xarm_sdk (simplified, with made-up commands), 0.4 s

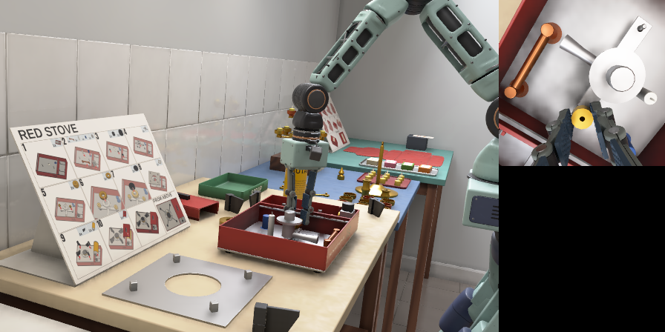R 460 139 881, 0 1 -100, 65 76 1, 26. Base. Camera 110 1331 1236, 37 -91 -19, -92 -39 8
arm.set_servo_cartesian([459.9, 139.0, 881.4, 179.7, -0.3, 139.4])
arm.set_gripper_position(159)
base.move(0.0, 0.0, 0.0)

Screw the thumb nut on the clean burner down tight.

arm.set_servo_cartesian([459.6, 139.2, 881.4, 180.1, -0.4, 85.6])
arm.set_gripper_position(88)
base.move(0.0, 0.1, 0.0)
